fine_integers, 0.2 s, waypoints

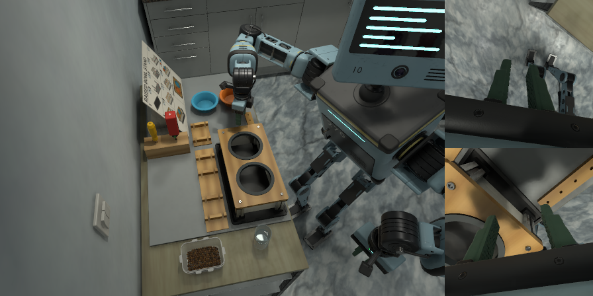R 371 -325 990, 0 1 -100, -78 -63 -1, 56. L 411 335 1052, 0 0 -100, 0 -100 0, 22. Base. Camera 834 319 1858, -29 -51 -81, -86 52 -2
37147,-32491,98959,-28271,13437,44,5570,41068,33515,105186,31381,68,7,2166,0,0,0

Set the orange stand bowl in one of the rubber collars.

34996,-37208,98278,-28306,13466,48,5570,41067,33515,105191,31393,70,9,2166,1,2,0
